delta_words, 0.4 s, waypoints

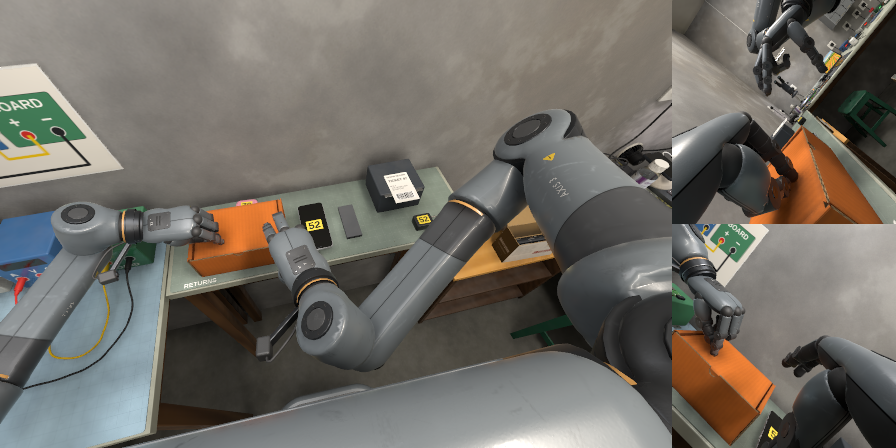R -93 467 258, -19 86 47, -38 -51 77, 96, tips 17 -13 122, 29 106 123, 6 107 125, -13 41 67. L -257 529 330, 45 84 30, -87 49 -7, 0, tips 12 -44 119, 24 -49 124, 6 -45 62, -14 -44 56. Base. Head -12 55. Camera 620, 0 82 57, 100 0 0

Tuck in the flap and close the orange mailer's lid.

R right 26 down 7 away 14 tipaway 3 cw 1 tipleft 1 close 23t500518502i499484501m500488500r500500500 L left 5 up 16 away 3 tipaway 0t504490498i499512494m500500503r500501501 E500500
